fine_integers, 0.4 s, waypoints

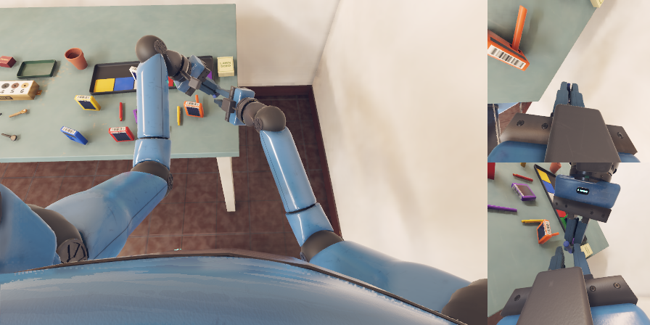R 598 153 141, 61 68 -40, 64 -12 76, 21. L 635 178 123, 24 -59 -77, 50 -60 62, 9. Camera 93 9 733, 45 7 -89, 15 -99 0
59819,15330,14116,15668,20335,16709,2113,63547,17818,12321,23325,7545,709,859

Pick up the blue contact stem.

59942,16321,14205,15647,20266,16812,2113,63543,17822,12317,23323,7542,707,28
